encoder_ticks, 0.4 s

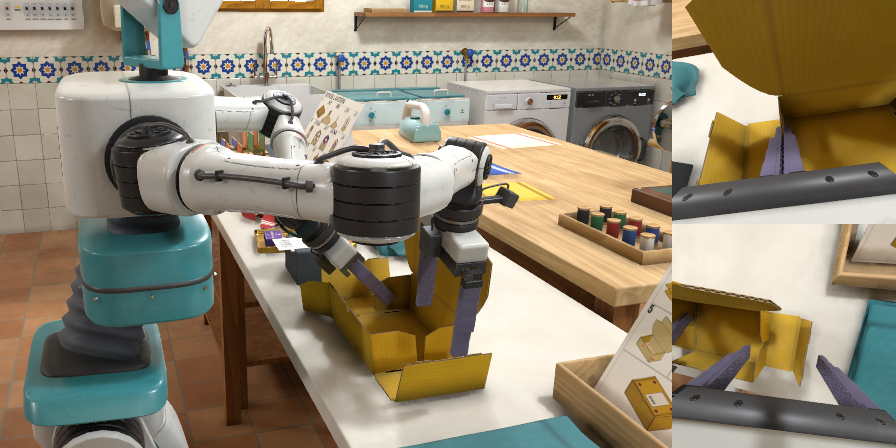R joints 95 54 -98 105 -81 78 -130, 454 -215 115, 0 18 -98, -1 -98 -18, 122. L joints 86 25 -118 121 -152 80 -67, 481 83 36, 69 -1 -73, -1 -100 0, 2. Torso joints 351. Base. Camera 0 -1149 578, 28 91 -29, 96 -29 1
3132,2660,934,3240,1121,2932,574,122,3030,2334,707,3427,313,2961,1288,2,351,0,0,2048

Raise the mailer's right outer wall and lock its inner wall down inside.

3074,2670,907,3213,1138,2817,507,122,3032,2337,708,3427,322,2956,1284,0,349,0,0,2048
